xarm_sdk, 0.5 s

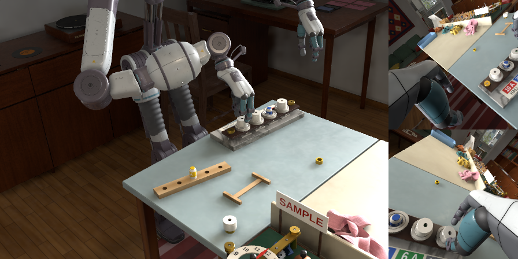R 540 -106 879, 1 2 -100, 95 -30 0, 21, tips 20 28 153, 24 82 154, 9 56 78. L 536 278 982, -1 -1 -100, -94 35 0, 32, tips 21 -21 153, 22 -94 154, 9 -54 92. Base. Camera 1503 -1176 1673, -65 57 -51, 68 73 -6
right.set_servo_cartesian([539.6, -106.2, 879.3, 179.8, -1.1, 72.7])
right.set_gripper_position(147)
right.move_thumb(19.6, 28.2, 153.0)
right.move_index(24.1, 82.2, 154.0)
right.move_middle(8.9, 56.2, 78.4)
left.set_servo_cartesian([535.7, 277.9, 982.3, 179.9, -0.6, -110.3])
left.set_gripper_position(232)
left.move_thumb(21.5, -21.5, 153.1)
left.move_index(21.7, -94.5, 154.5)
left.move_middle(8.9, -54.2, 92.5)
base.move(0.0, 0.0, 0.0)

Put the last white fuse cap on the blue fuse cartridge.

right.set_servo_cartesian([598.8, -182.5, 890.2, 179.9, -0.9, 81.1])
right.set_gripper_position(231)
right.move_thumb(20.6, 21.2, 153.0)
right.move_index(21.9, 94.0, 154.4)
right.move_middle(8.9, 53.8, 91.4)
left.set_servo_cartesian([535.8, 277.7, 982.1, 179.9, -0.6, -110.3])
left.set_gripper_position(233)
left.move_thumb(21.2, -21.2, 153.2)
left.move_index(21.8, -95.0, 154.4)
left.move_middle(8.9, -54.0, 91.6)
base.move(0.1, 0.1, 0.0)
